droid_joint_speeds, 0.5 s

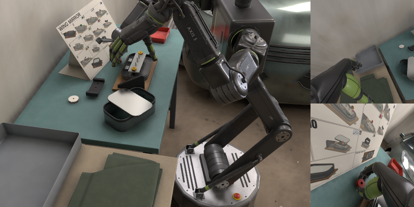R joints 90 32 -120 78 -110 87 -42, 539 -311 842, -1 0 -100, 6 -100 0, 19, tips 15 30 124, 23 63 125, 6 65 125, -10 43 56, -22 42 51. L joints 103 62 -50 91 79 -109 24, 459 383 1273, 0 0 -100, -100 0 0, 96, tips 15 12 123, 21 -106 124, 4 -106 125, -13 -107 122, -28 -104 102. Torso joints 431. Base. Camera 467 1227 1791, -7 -77 -63, -100 8 1

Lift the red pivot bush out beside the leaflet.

[-0.04, -0.02, -0.01, -0.03, -0.01, -0.03, 0.01, 0.96, 0.000, 0.000, 0.000, 0.000, 0.000, 0.000, 0.000, 0.000, 0.000, 0.000, 0.000, 0.000, 0.000, 0.000, 0.000, 0.00, 0.00, 0.00, 0.00, 0.00, 0.00, 0.00, 0.00, 0.000, 0.000, 0.000, 0.000, 0.000, 0.000, 0.000, 0.000, 0.000, 0.000, 0.000, 0.000, 0.000, 0.000, 0.000, 0.000, 0.000, 0.000, 0.000]
